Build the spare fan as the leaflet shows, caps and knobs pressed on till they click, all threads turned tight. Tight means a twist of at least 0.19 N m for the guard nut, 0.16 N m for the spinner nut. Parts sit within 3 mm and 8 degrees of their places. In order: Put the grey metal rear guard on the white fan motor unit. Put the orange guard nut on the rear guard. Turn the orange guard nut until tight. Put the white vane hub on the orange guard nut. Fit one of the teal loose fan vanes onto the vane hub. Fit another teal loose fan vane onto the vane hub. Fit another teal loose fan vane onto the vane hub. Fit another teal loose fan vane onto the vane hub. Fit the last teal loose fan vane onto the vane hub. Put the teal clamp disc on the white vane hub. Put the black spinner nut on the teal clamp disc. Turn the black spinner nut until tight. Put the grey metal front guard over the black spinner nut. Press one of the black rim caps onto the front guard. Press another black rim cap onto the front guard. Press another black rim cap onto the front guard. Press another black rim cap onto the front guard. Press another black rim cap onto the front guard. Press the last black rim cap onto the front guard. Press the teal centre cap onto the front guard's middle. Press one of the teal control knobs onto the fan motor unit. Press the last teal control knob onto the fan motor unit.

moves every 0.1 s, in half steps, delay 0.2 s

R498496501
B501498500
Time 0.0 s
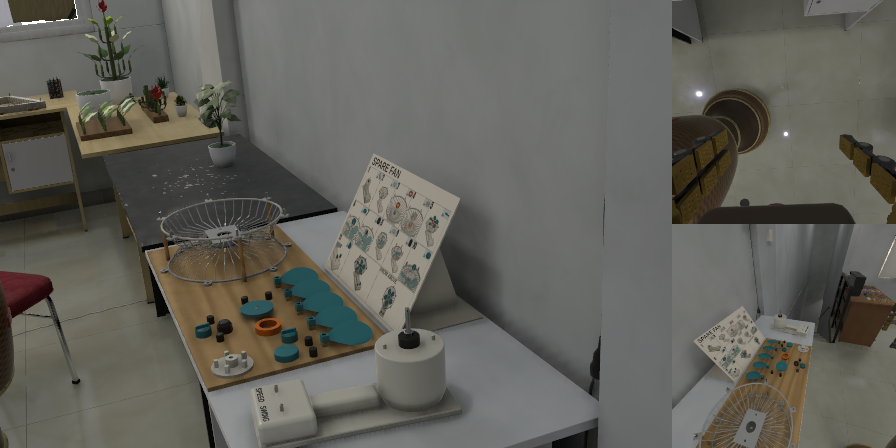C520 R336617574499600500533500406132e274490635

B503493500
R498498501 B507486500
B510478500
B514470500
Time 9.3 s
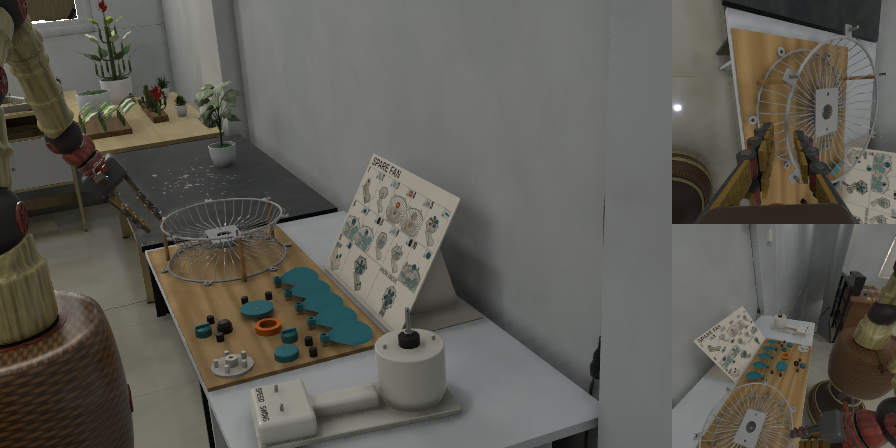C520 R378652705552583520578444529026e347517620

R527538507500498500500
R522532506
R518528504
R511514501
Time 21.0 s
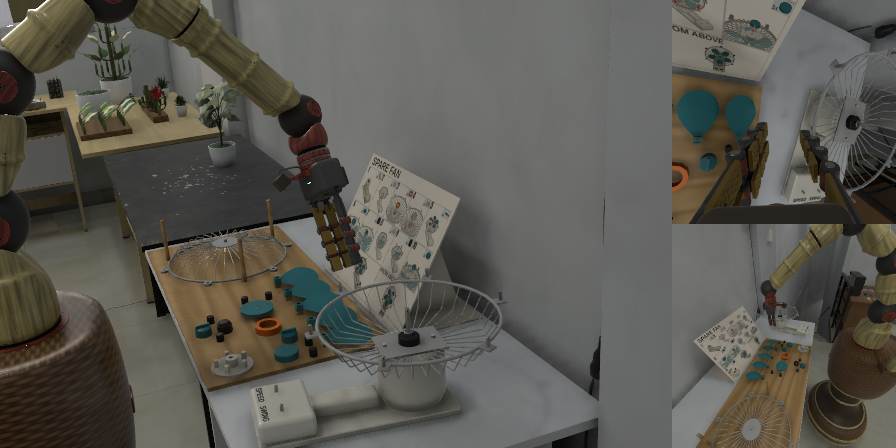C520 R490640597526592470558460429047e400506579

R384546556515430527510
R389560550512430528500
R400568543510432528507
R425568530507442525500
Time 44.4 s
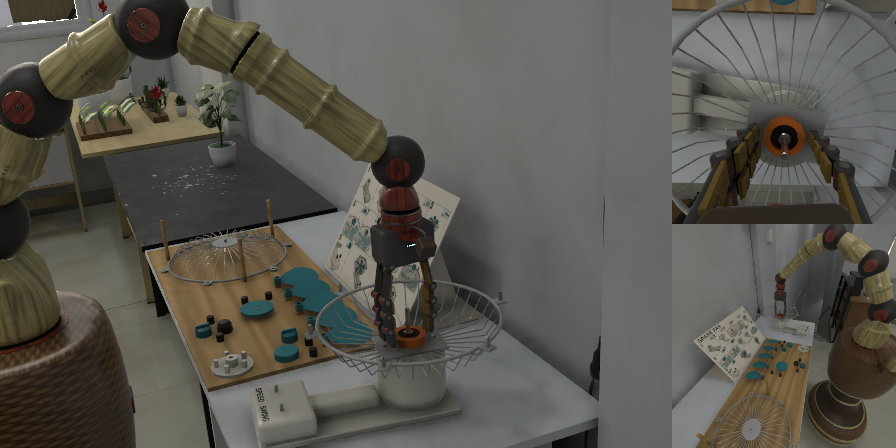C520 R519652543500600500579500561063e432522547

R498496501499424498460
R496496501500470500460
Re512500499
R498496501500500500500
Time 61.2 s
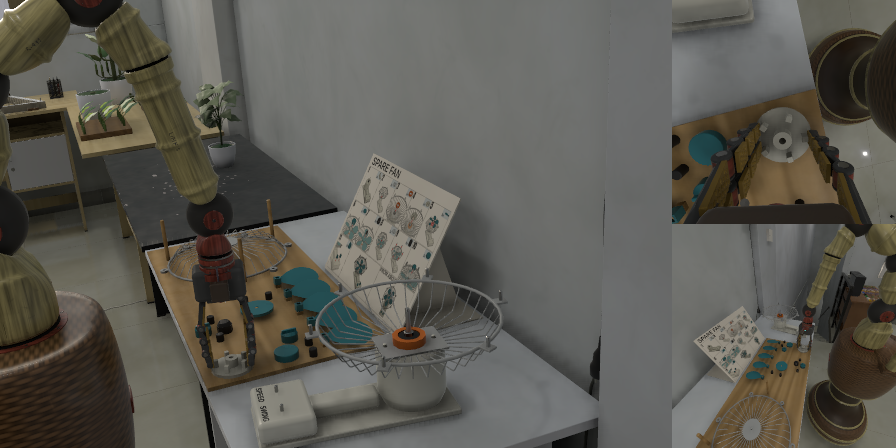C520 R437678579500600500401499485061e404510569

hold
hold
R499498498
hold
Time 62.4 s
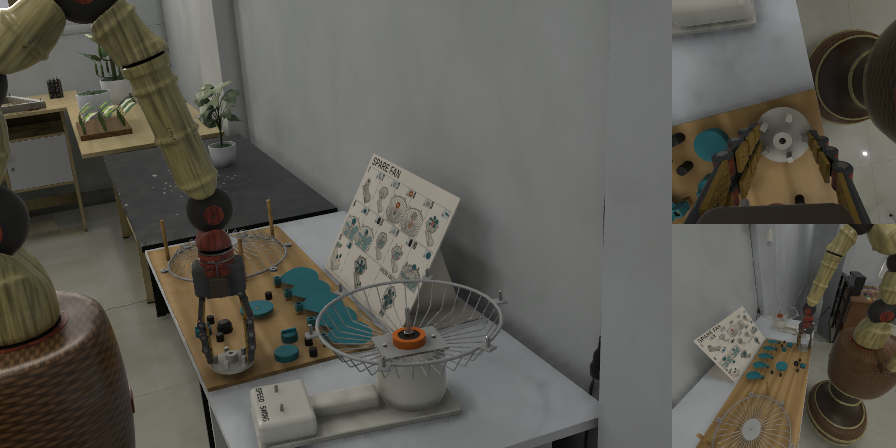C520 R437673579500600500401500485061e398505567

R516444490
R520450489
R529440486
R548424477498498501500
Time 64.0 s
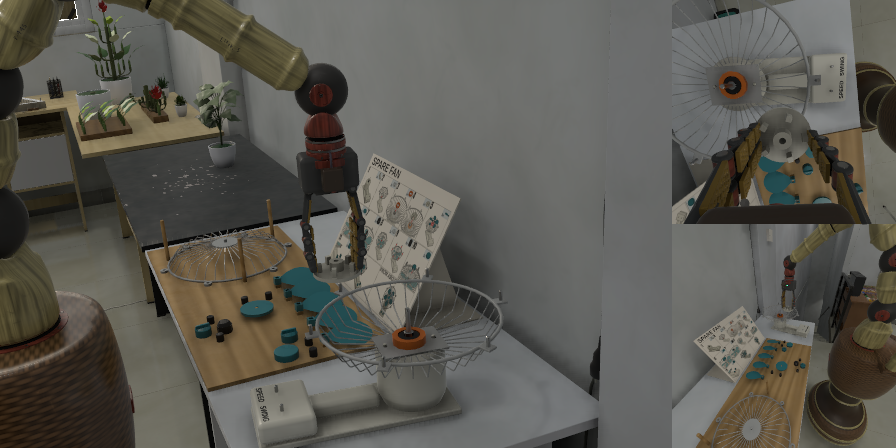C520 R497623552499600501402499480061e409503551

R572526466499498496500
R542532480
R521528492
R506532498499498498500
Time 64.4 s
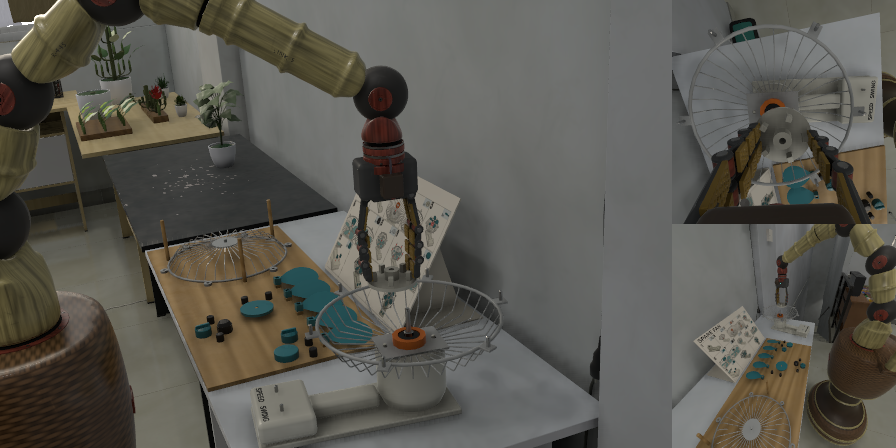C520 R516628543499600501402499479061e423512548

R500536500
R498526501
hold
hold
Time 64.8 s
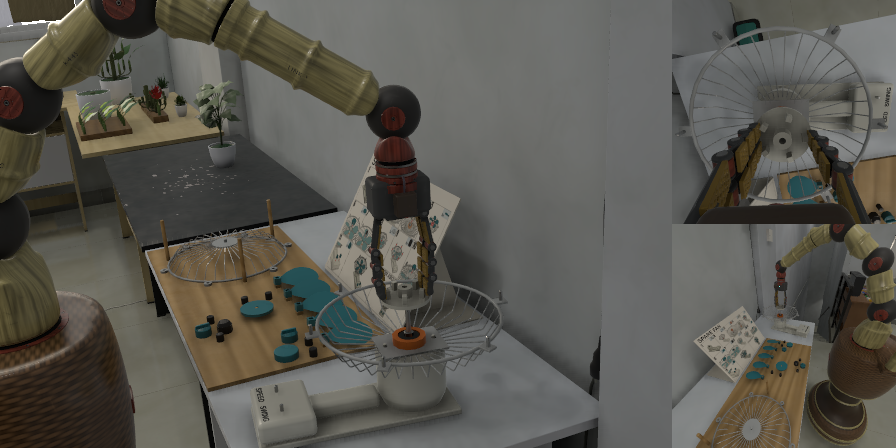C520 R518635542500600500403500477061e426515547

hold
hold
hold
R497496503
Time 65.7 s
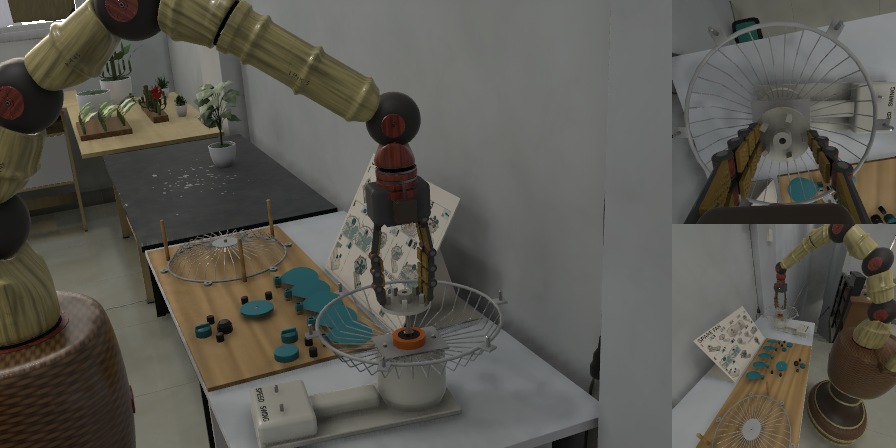C520 R518635543500600500403500478061e426515547

R500500500
R500504500
R500508500
R498510501
R498508501
R498508501
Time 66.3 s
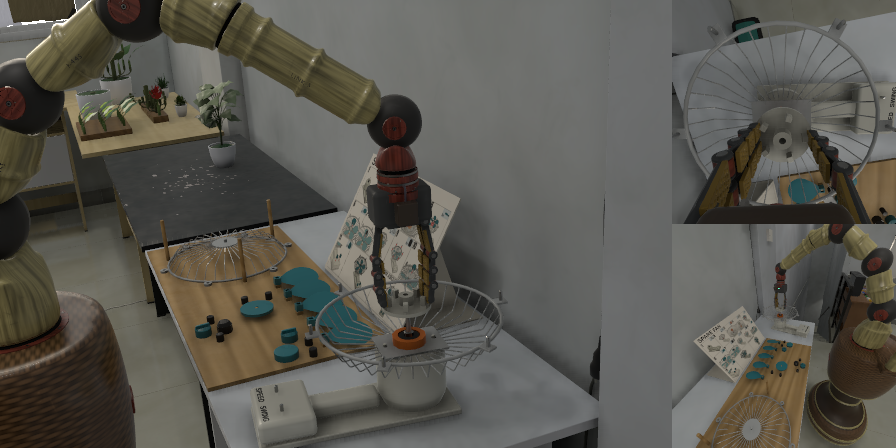C520 R519637543500600500403500478061e427516547

R498508501
R498508501
R498508501
R496508501
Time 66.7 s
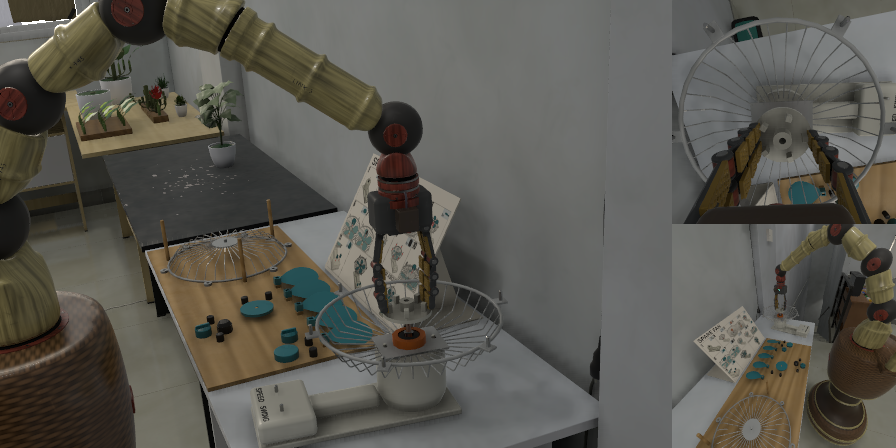C520 R519640542500600500403500478061e428517547

R496508501
R496508501
R498508501
R496510501
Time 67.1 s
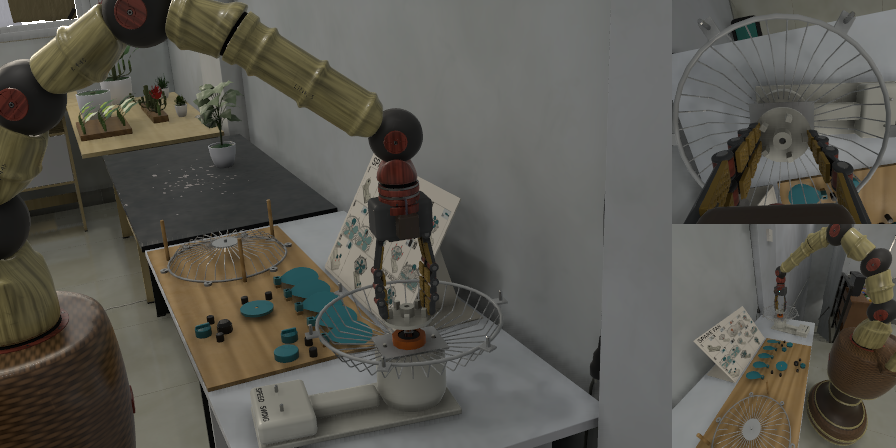C520 R519642542500600500403500478061e428518547

R498510501
R496508501
R498508501
R496508501
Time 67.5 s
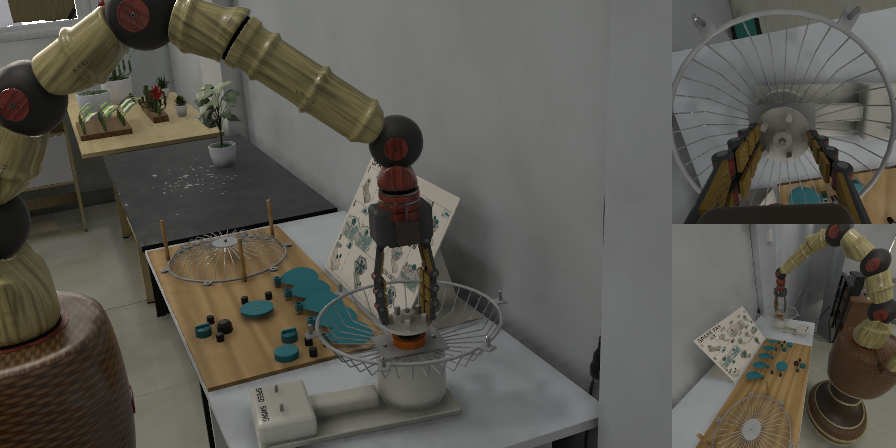C520 R519645542500600500403500478061e429519547

R496510501
R498508501
R498504501
hold
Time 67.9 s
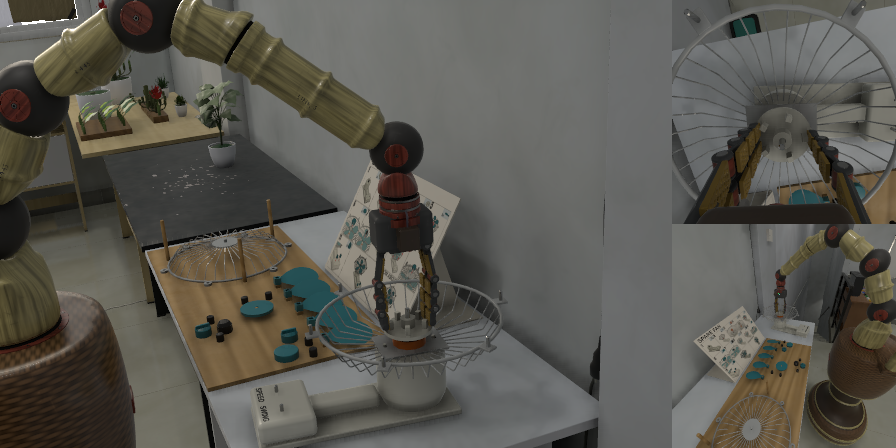C520 R518647543500600500403500478061e430520547

hold
R498496501
hold
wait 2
R498496501500500500514
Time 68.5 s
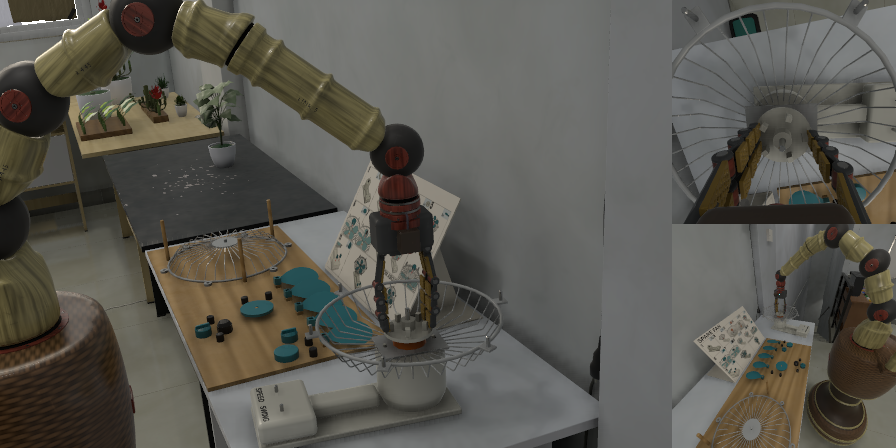C520 R519647542500600500403500478061e430520547

hold
hold
hold
hold
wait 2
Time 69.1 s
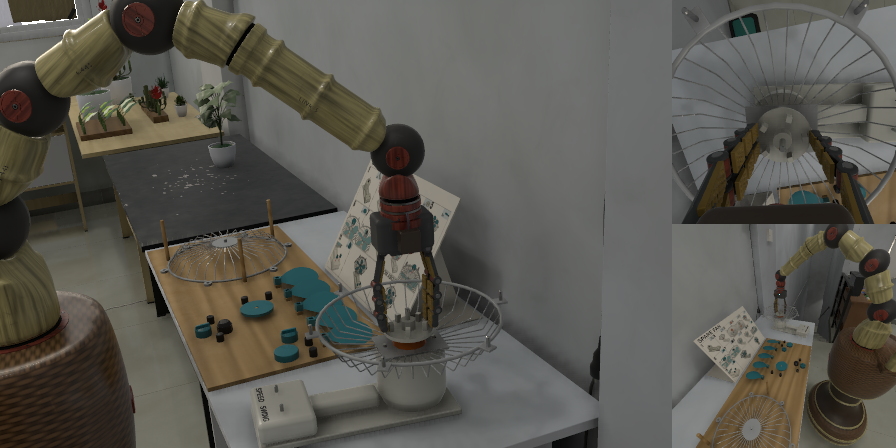C520 R519647542499600500403500478071e430520547

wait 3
R496480501
R497462503499496498496
R493438506499474498500
R489430511499450498494
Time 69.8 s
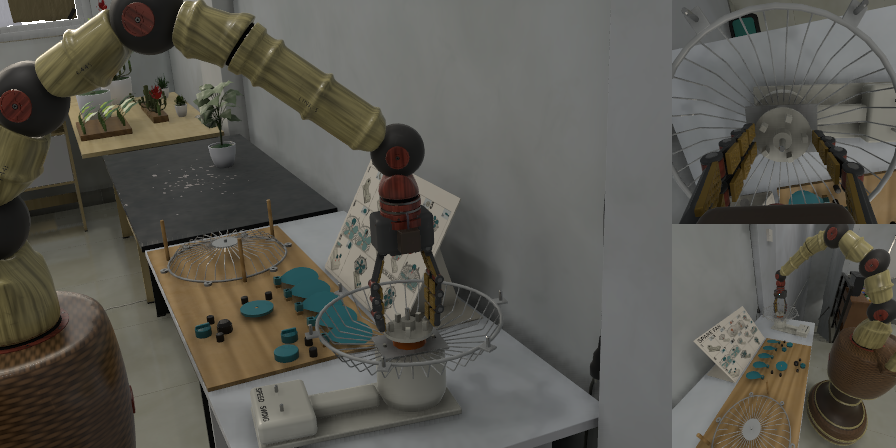C520 R519646542500600500403500477075e429518547

R489438513499448498500
R486454518500456500500
R477456531500446500495
R465446549500428500490
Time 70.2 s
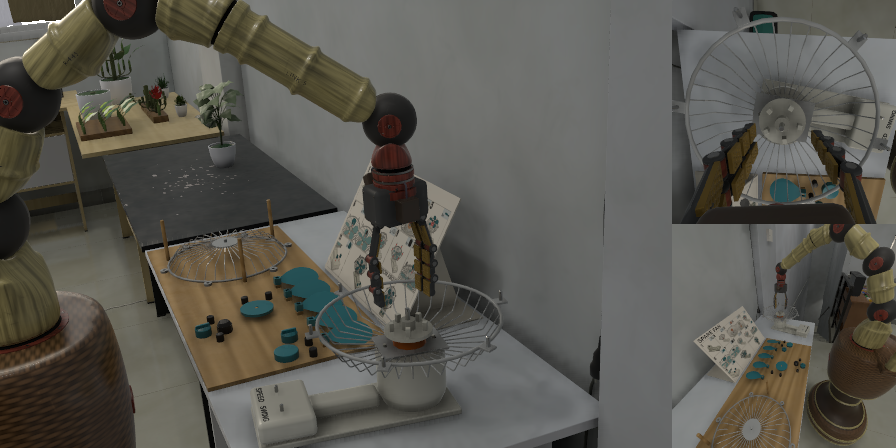C520 R517635544501600500412501453069e424513548

R448444568502412499500
R439454582502402499495
R435474590502396499500
R436490594502394499492
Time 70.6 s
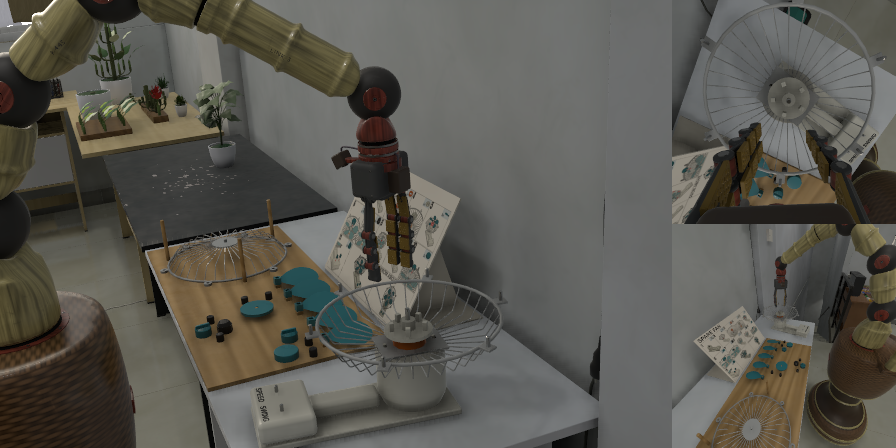C520 R509624555501600501450502413058e413505553

R433510592502396501500
R435526590502396501492
R437544583502396501500
R443558575504394501492
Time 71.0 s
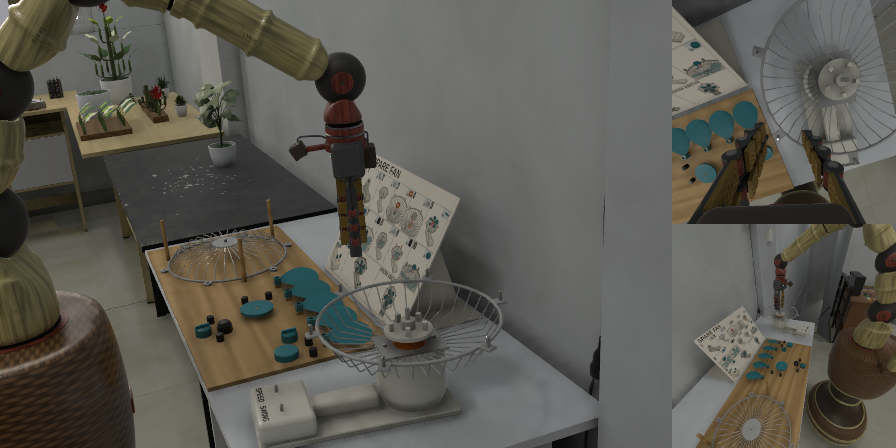C520 R498623571500600502513502401048e407502558

R451574565503394503500
R459586554503396503492
R468596544502396501500
R473600532502396501493
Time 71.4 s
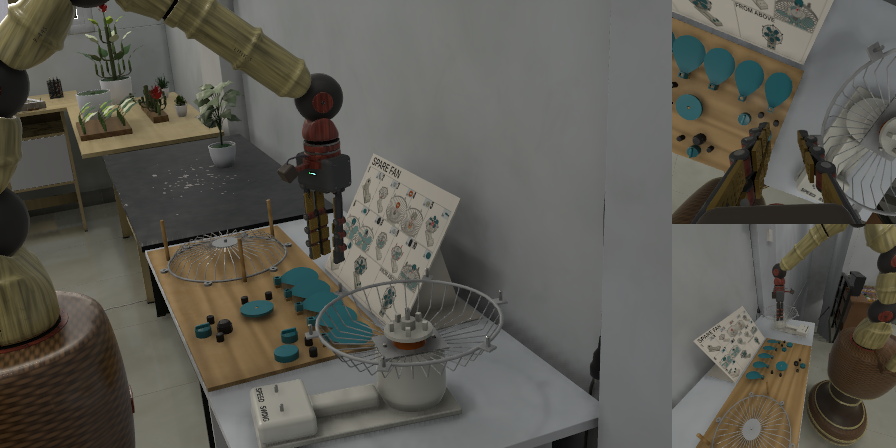C520 R487635587497600502577504436037e406503565

R482602519502398501500
R489598511502406501500
R495580503502432499500
R496554499502464499500
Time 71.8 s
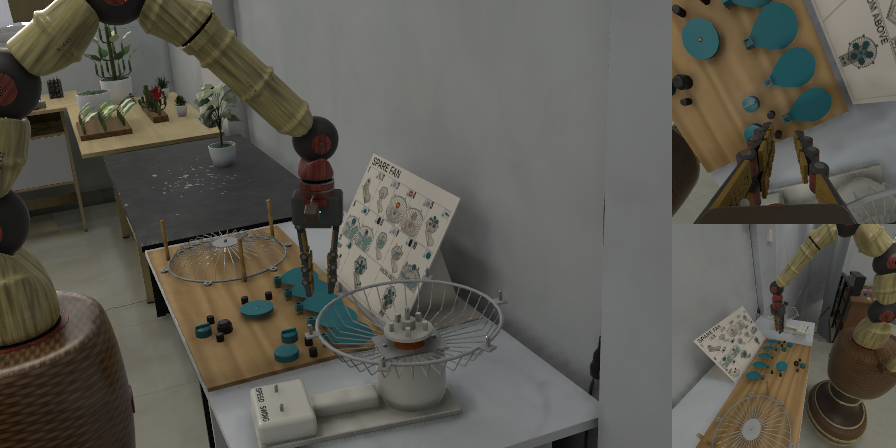C520 R482655595494600499600506503026e415512572

R498524499501486498500
hold
R499498498
hold
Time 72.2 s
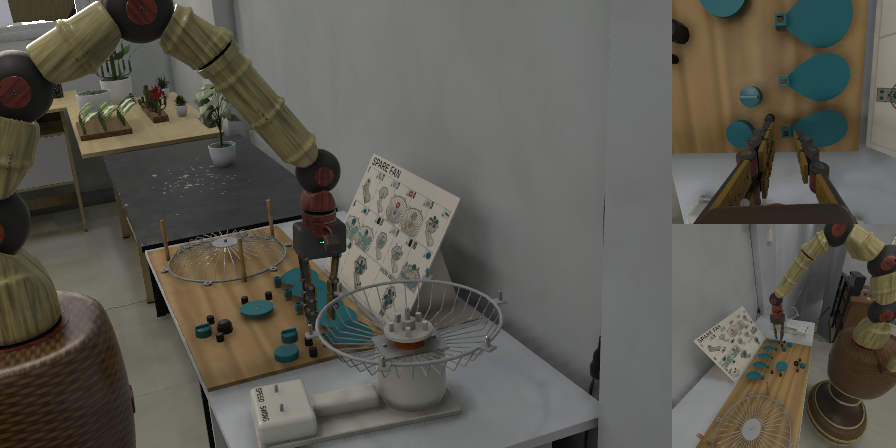C520 R481668596494600498593507536026e420518575

hold
R499496498
hold
R499494496
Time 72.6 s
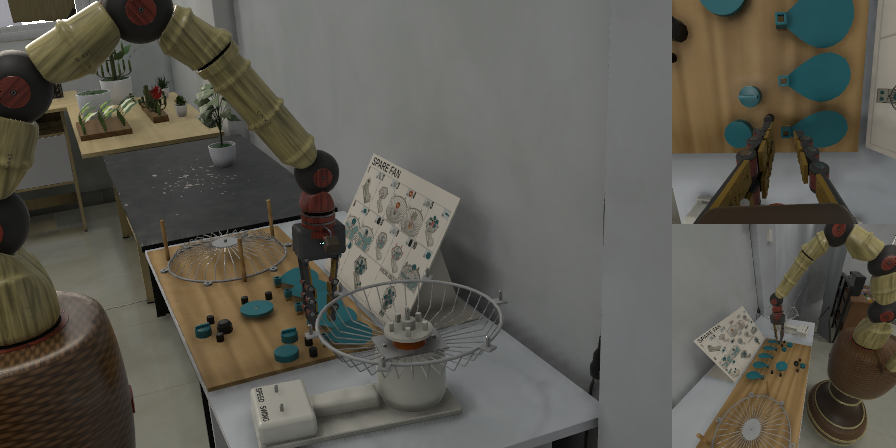C520 R481668596494600498593506536026e420519575

R500496494
R501496496
hold
hold
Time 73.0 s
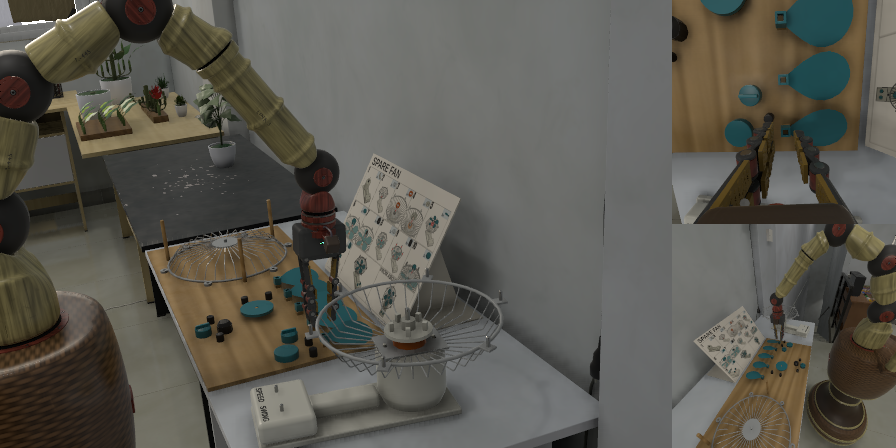C520 R481668595494600498593506536026e420518574

R501514496501500502500
R502530493
R500540492
R501534496
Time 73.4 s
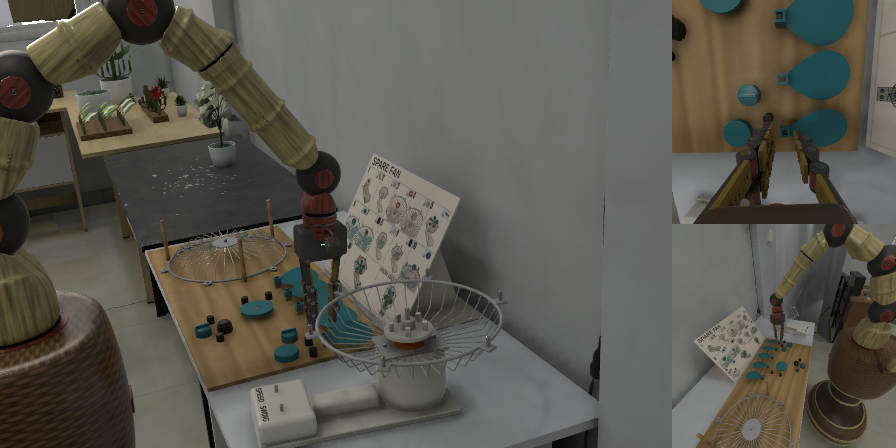C520 R481670595493600498593507535026e421519575

R497520497
hold
hold
R497498497500500500486
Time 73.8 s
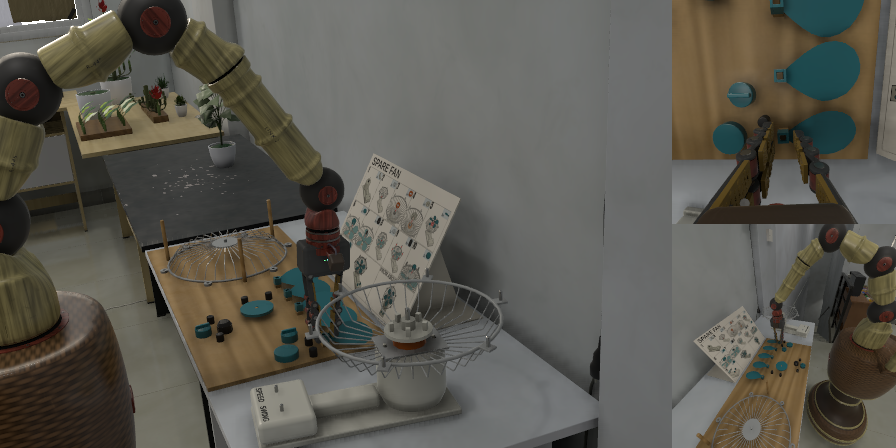C520 R482676594493600498593507536026e425523575

hold
hold
hold
R498498499
hold
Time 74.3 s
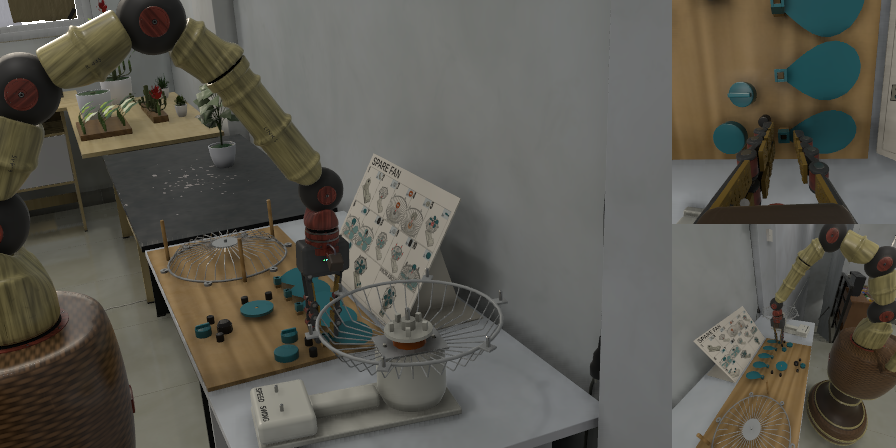C520 R482676594493600498593507535023e425523575

hold
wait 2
R498496499506500498500
R497492497509500495500
R497480497509500494500
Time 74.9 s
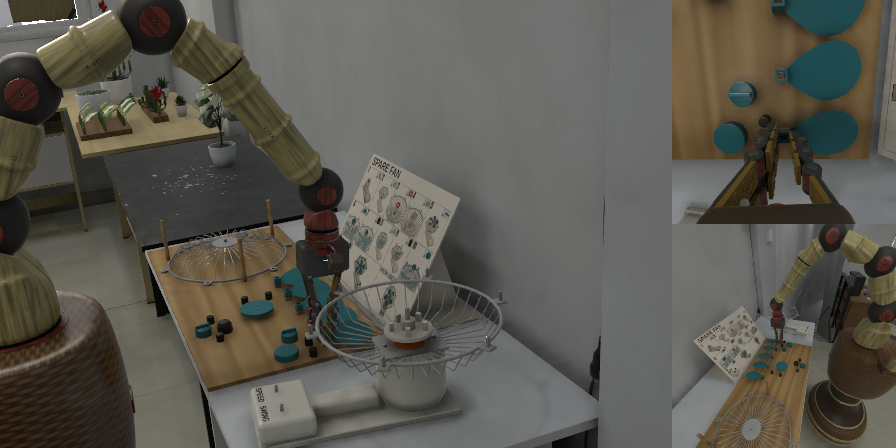C520 R482676594493600499593506536015e425523575

R497466497
R499444498
R499426498
R500396500
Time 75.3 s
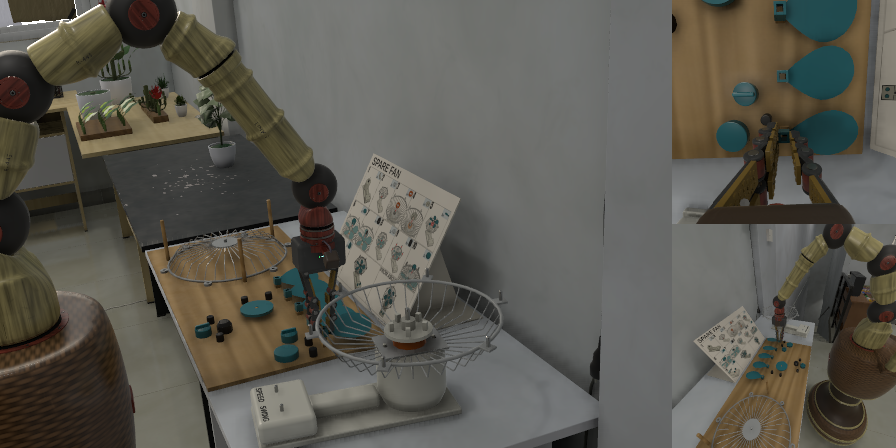C520 R481672594496600503593502536015e422520573

R498378499501504502500
R498378499501516502500
R499396496501534502500
R501414496501564502500
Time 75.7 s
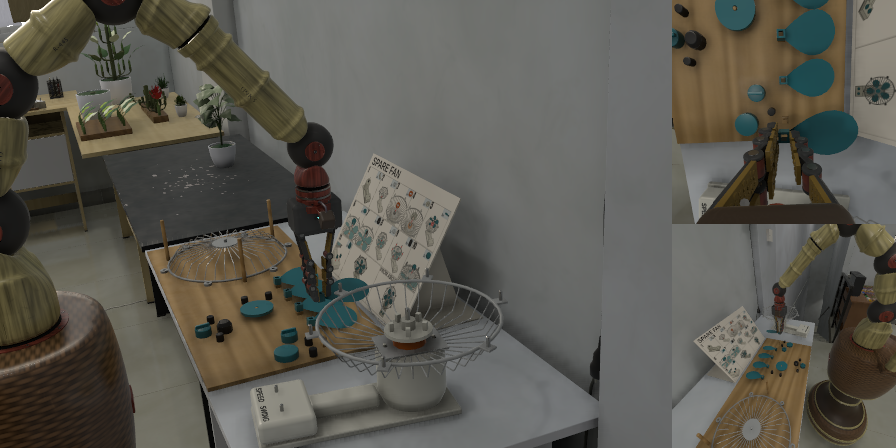C520 R481649594497600503595502532015e409508569

R504424493501592502500
R505430486499608502500
R507430481499610502500
R514434474500610500500
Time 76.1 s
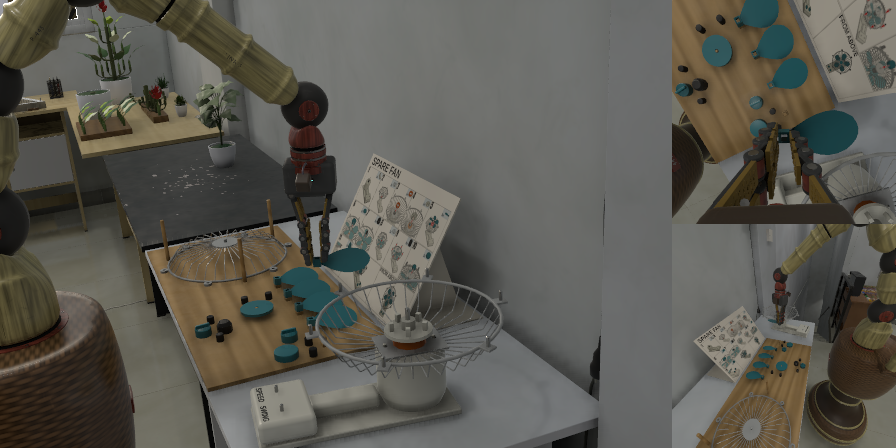C520 R482633593498600505597503475015e401501566

R518440468500610500500
R523448463501606502500
R525458460501598502500
R525470460500586500500
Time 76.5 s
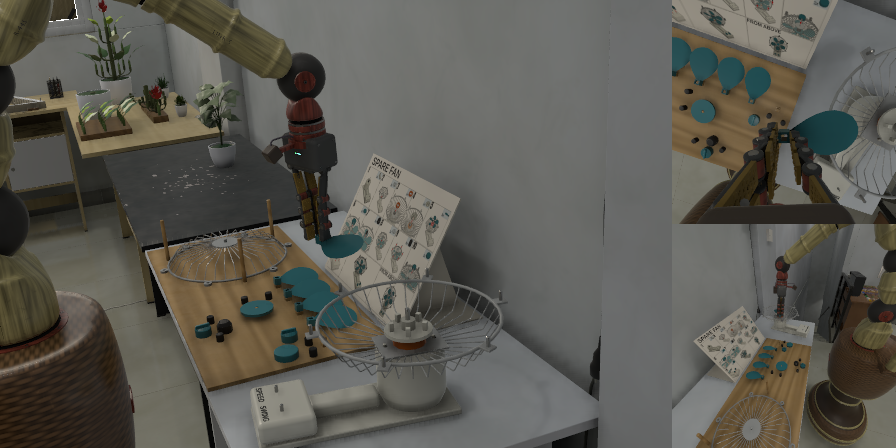C520 R485622588502600505560502420015e397498563

R523478463500578500500
R528484457500586500500
R534488450500600500500
R539494444500608500500
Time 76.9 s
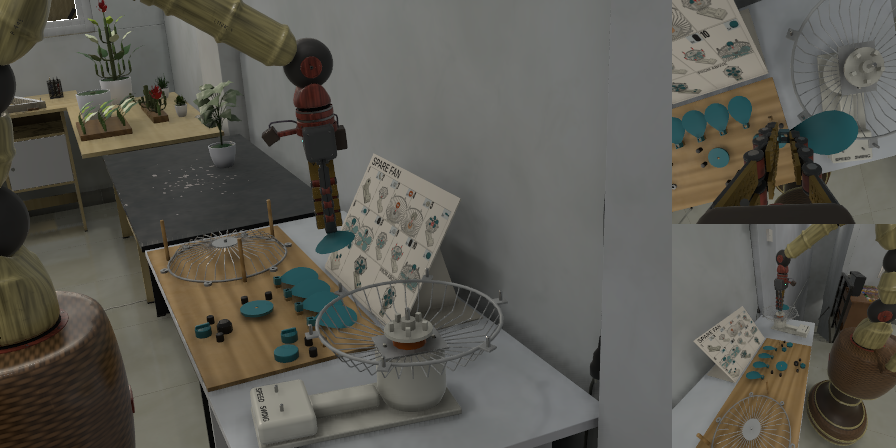C520 R491616579504600503495503400015e397497560

R539500444500610500500
R539508444498610501500
R539514444498610501500
R539520446500610500500
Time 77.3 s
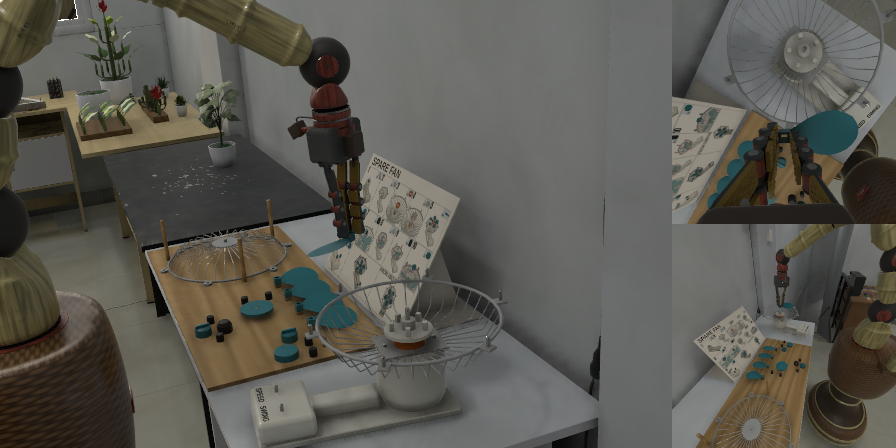C520 R498617569505600500434503425015e401499558

R536524447500610500500
R534528450500610500500
R533534452499610498500
R531540454498612499500
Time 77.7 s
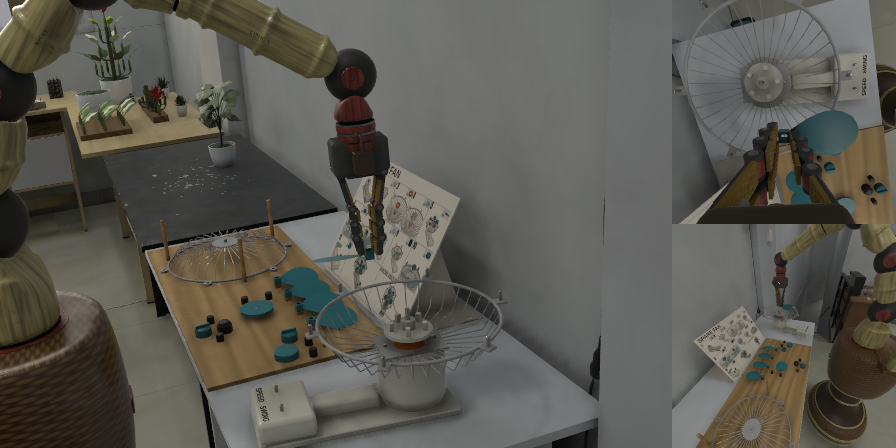C520 R507622557502600496400502501015e412505555

R527546460498610501500
R521546470500598500500
R513544480499582498500
R504538491499556498500
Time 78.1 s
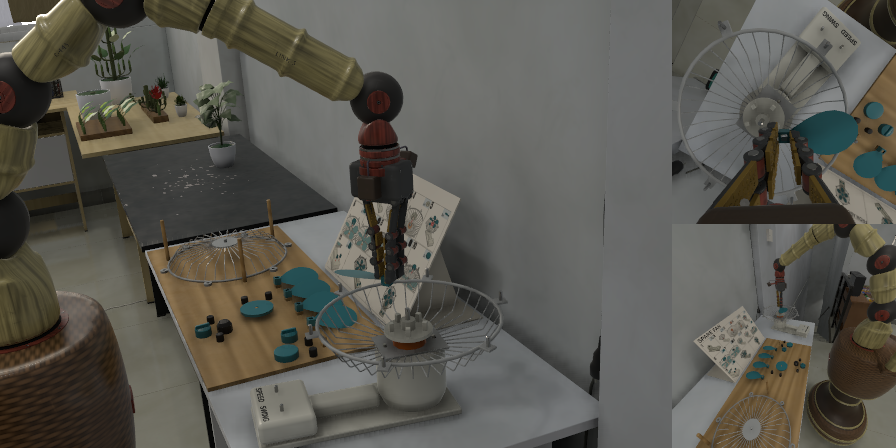C520 R514632549498600496428502569015e422512552

R499532498499530498500
R498518501
hold
hold
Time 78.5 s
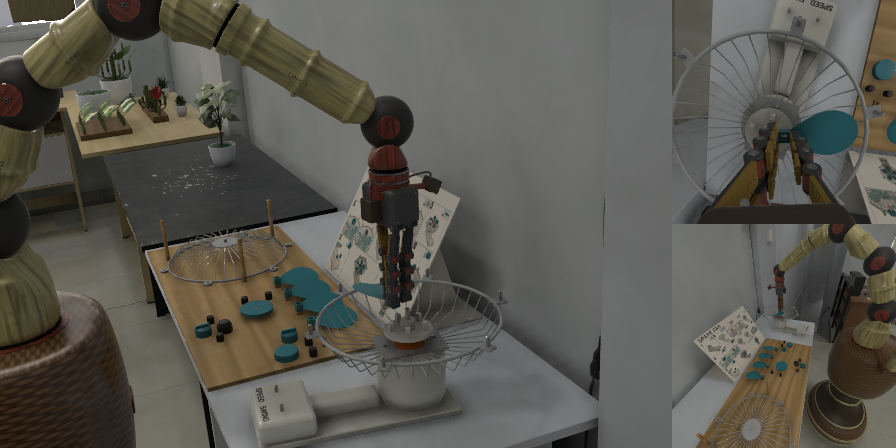C520 R514639548498600496449502586015e425515551

R496496501
hold
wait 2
R497498503
hold
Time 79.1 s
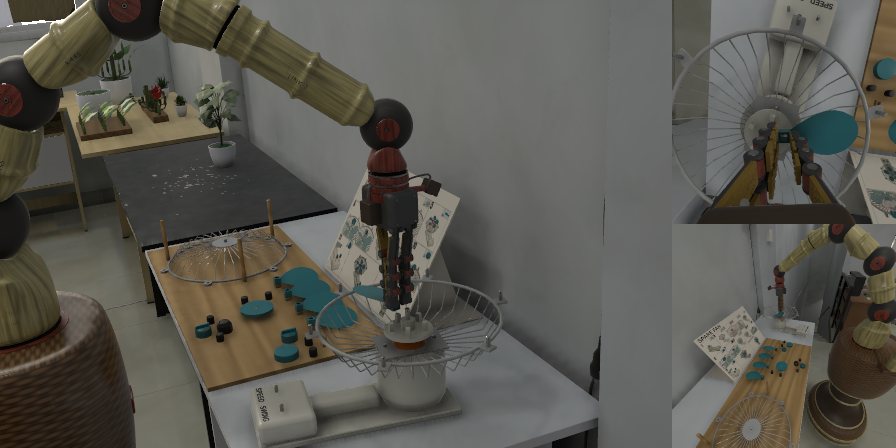C520 R514639548498600496449503586015e425515551

R497496503
hold
hold
hold
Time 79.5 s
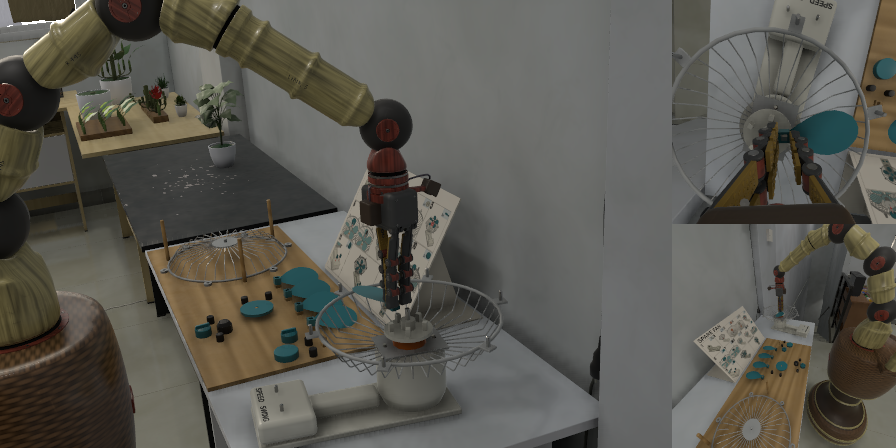C520 R514639548498600496449503586015e425515551

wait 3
R499498502
R501502504
R503504505
R503506505500502500500
R503506503
R501506504
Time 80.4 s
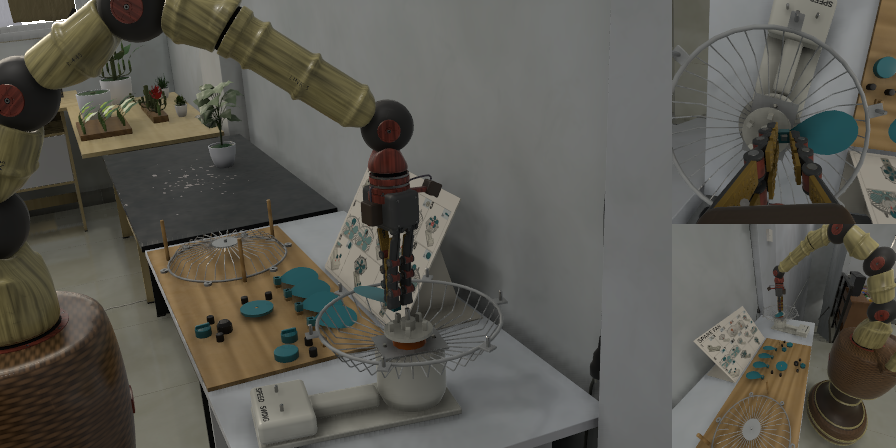C520 R515640549498600496449503586015e426516552

R501506502
R499506502
R498508501
R496508501
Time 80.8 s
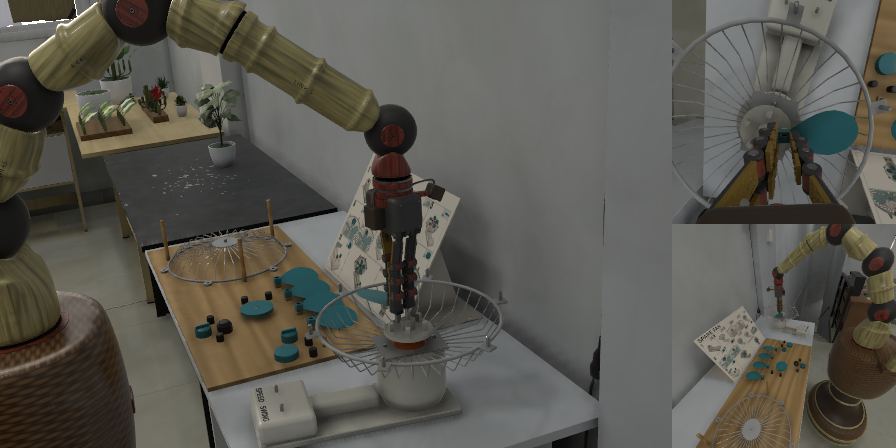C520 R516642549498600496449502586015e427517552

R496506501
hold
hold
R498496501
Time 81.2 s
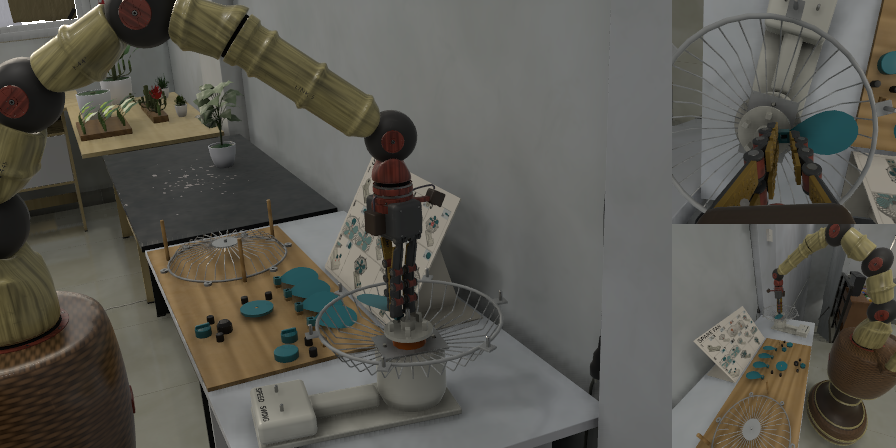C520 R516644549498600496449502586015e428518552

hold
R498496501500500500505
hold
hold
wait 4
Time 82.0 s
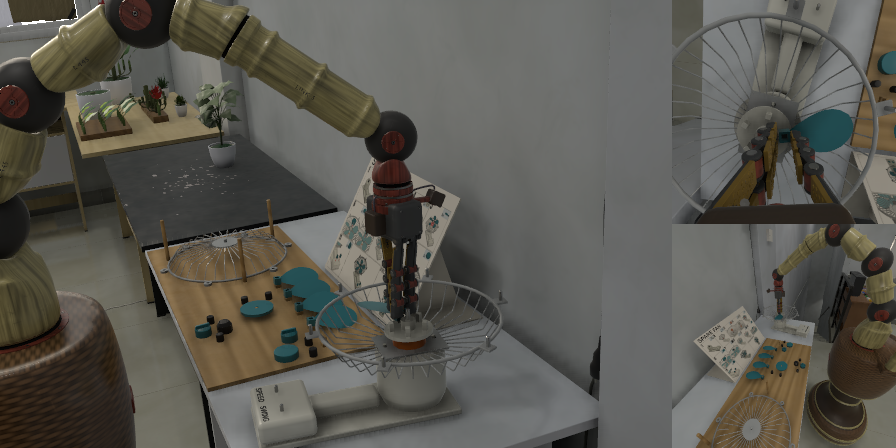C520 R516644549498600496449502586020e428518552

hold
R495490503
R491486506
R487488512
R484496517
R487504514
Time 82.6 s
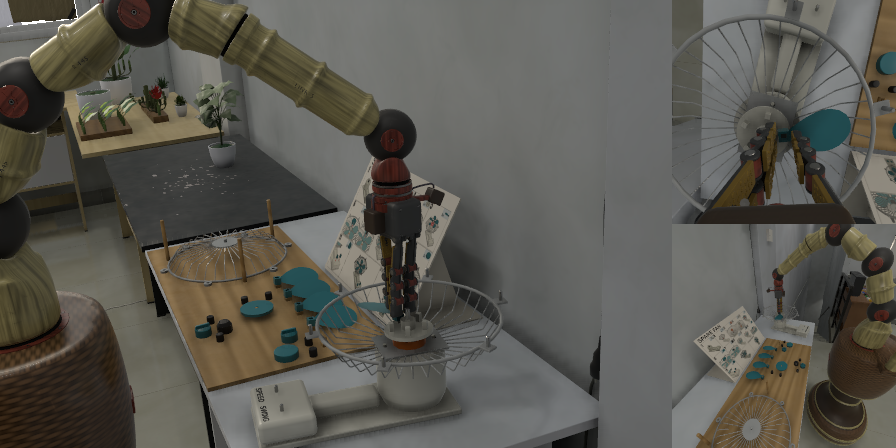C520 R515643550498600496449502586020e427517552

R494508508
R498508501
hold
hold
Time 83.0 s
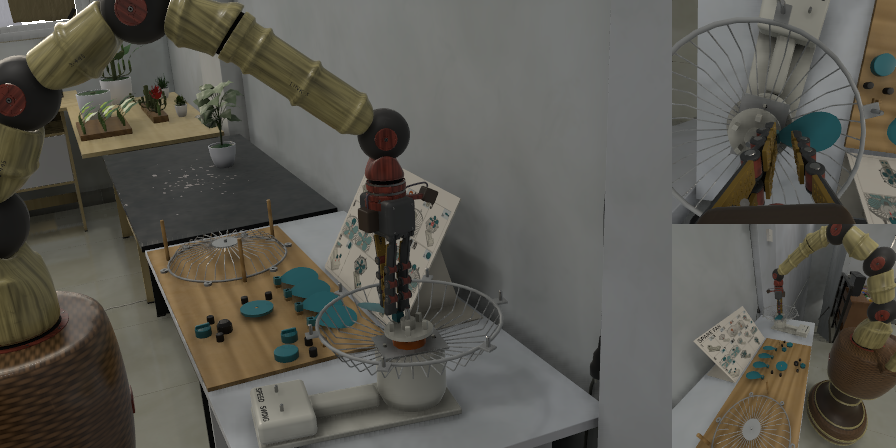C520 R513644552498600496449503586020e426517553

hold
R496484501500498500500
R497470503500490500500
R492456510499470498500
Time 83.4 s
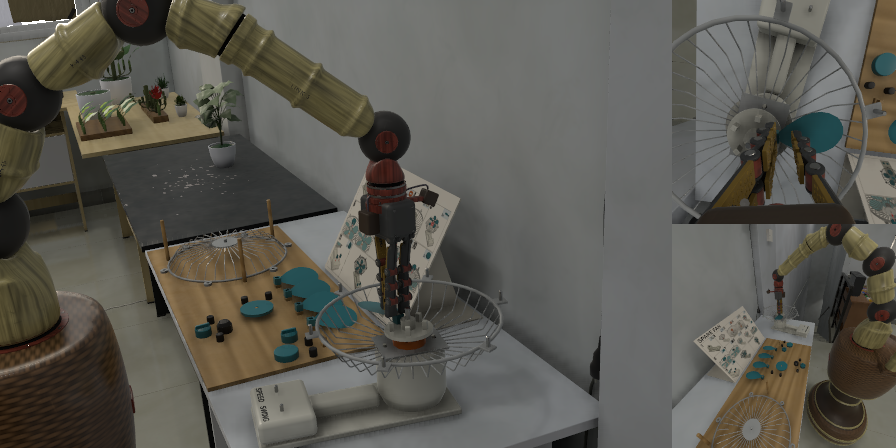C520 R513645552498600496449502586020e426517553

R485454521499444498500
R473452538499420498500
R464456553499404498500
R461460562499396498500
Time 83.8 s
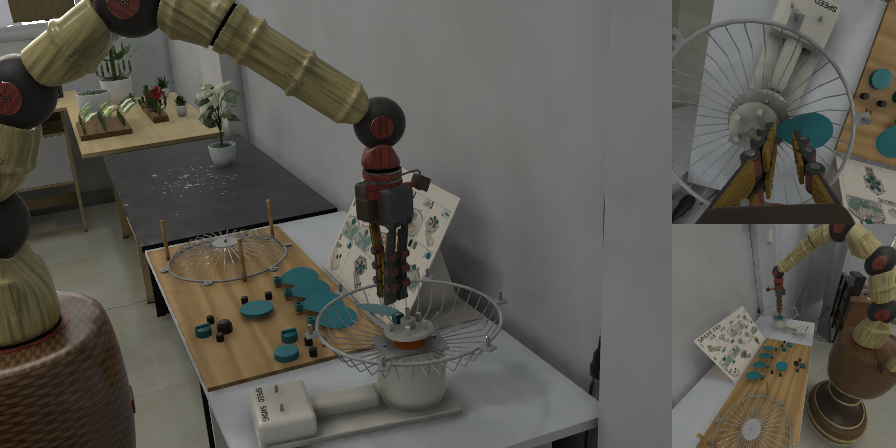C520 R512638554499600495433503574020e422513554

R459466563500394500503
R457472565500394500500
R456478568502394499500
R456484568502394499500
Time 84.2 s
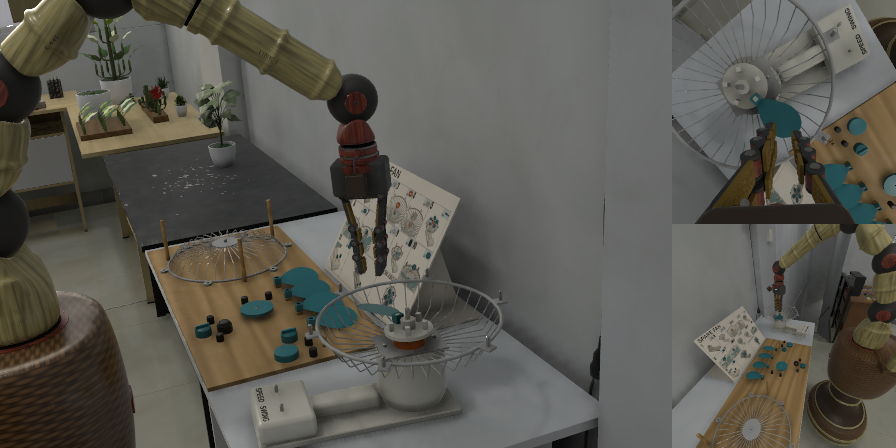C520 R504630567504600496400504504020e410505559

R454488568502394501500
R454494568502394501500
R456498568502396501500
R455506566502396501500
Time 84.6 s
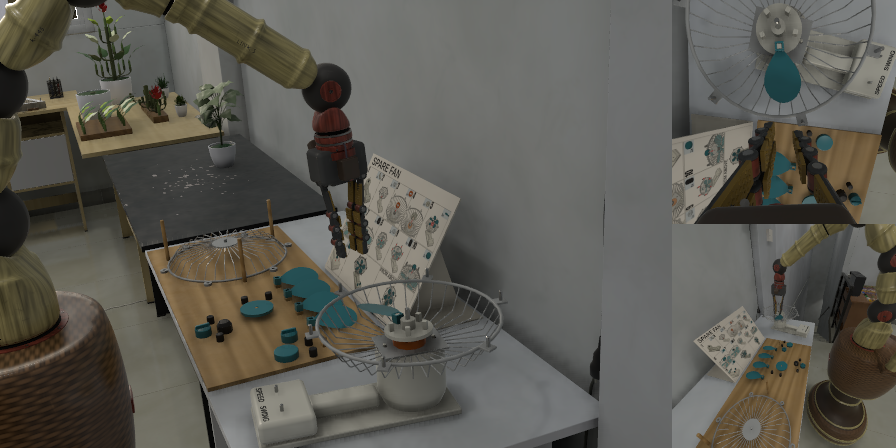C520 R496627579505600500418504442023e405502562

R457512565502396501500
R461516556502406501500
R467518548502418499500
R471520539502430499500
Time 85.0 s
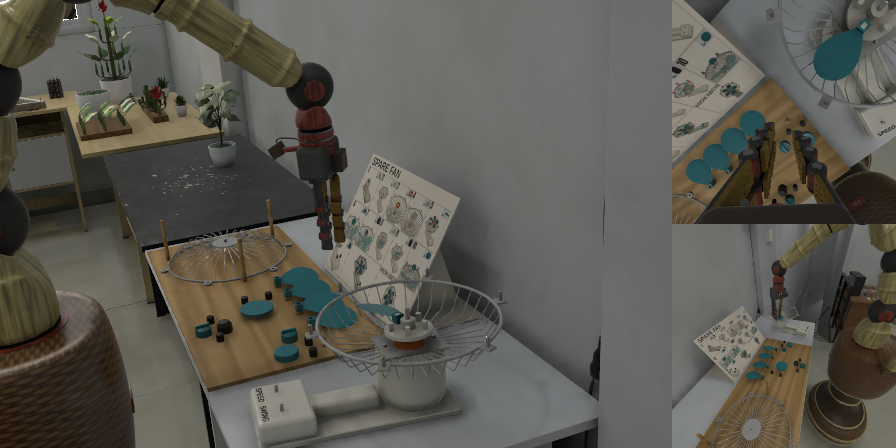C520 R487629595503600504487504401023e401501567

R474524534502432501500
R472534536501420502500
R472548541501406502500
R472560541500398500500
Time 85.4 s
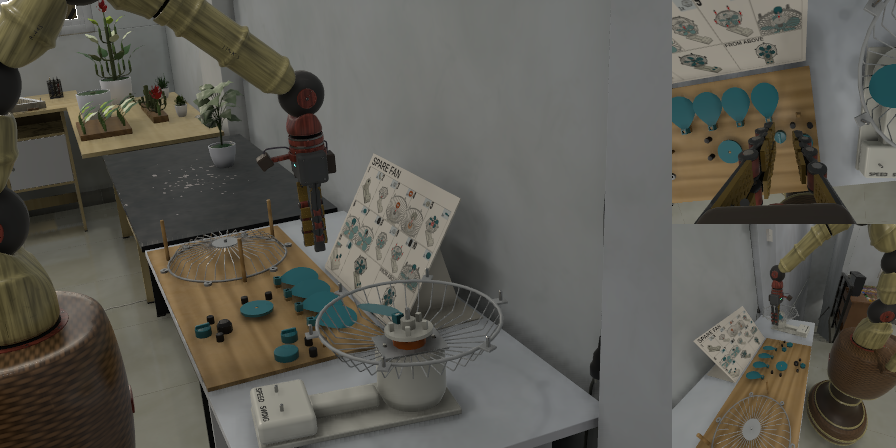C520 R481634603499600505537505407023e402503571

R476566533502394501500
R480568526502394501500e543534536
R486572518500394500503e545538536
R490574511500394500500e541544537
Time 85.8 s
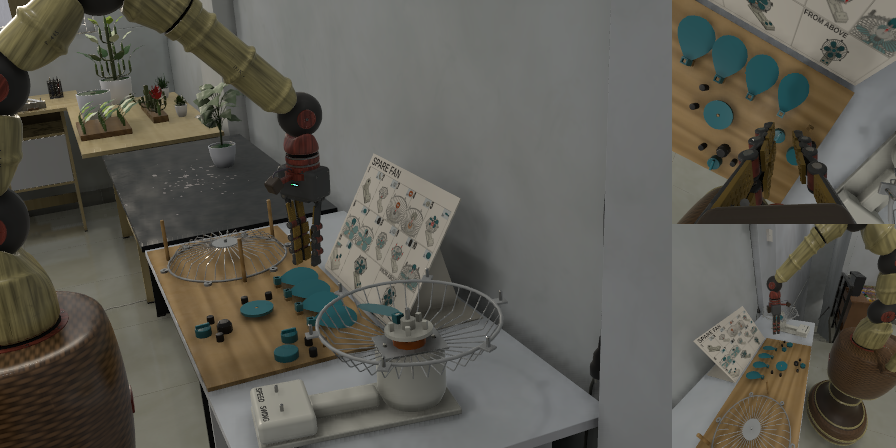C520 R476645611495600503584506447023e406507576

R491576506500400500500e540548533
R494564502502426499500e534542526
R498548499501458498500e526532520
R499526496502482499500e518522512
